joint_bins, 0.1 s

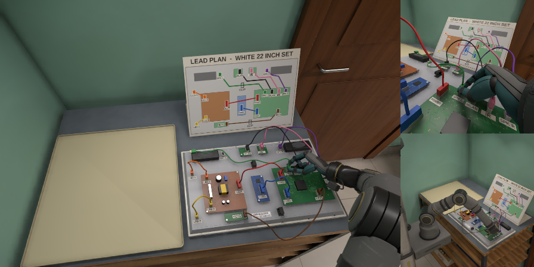R joints 36 49 -12 91 82 71 -92, 494 -179 897, 11 64 -76, 98 7 21, 0, tips 20 34 102, 13 51 105, 5 38 53. Torso joints 556. Base. Camera 161 167 1601, 58 -7 -81, -12 -99 0

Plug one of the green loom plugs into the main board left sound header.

128 128 128 128 128 128 128 0 128 128 128 128 128 128 128 128 128 128 128 128 128
